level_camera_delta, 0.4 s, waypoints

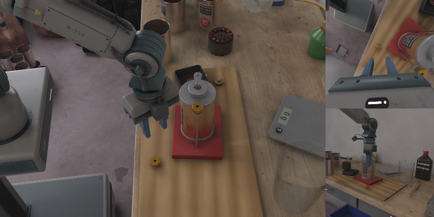R -62 704 540, 0 100 0, 84 0 54, 34. Camera 868, -5 76 65, 100 6 0

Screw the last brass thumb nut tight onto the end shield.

R491562497499394500500
